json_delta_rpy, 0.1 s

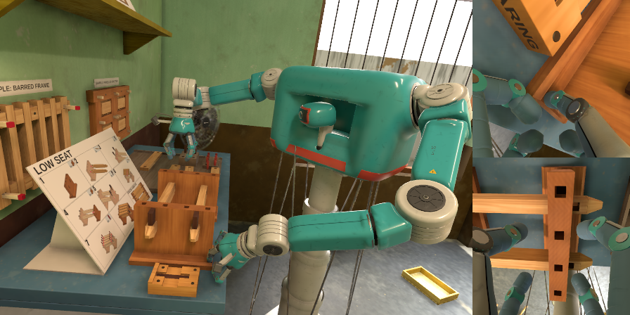R 426 -301 217, 7 7 -100, -99 -9 -7, 62, tips 0 -37 123, 39 0 123, 0 38 123, -37 0 123. L 492 -7 30, 20 -71 -68, 81 -27 52, 6, tips 0 0 123, 19 0 91, 0 -19 91, -19 0 91. Base. Camera 866 456 505, -64 -70 -31, -76 65 10

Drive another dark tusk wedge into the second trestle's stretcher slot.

{"right": {"index": {"index_x": -0.9, "index_y": 0.0, "index_z": 0.0}, "middle": {"middle_x": 0.0, "middle_y": -1.4, "middle_z": -0.1}, "ring": {"ring_x": -1.2, "ring_y": 0.0, "ring_z": 0.2}}, "left": {"grip": 0.04}}
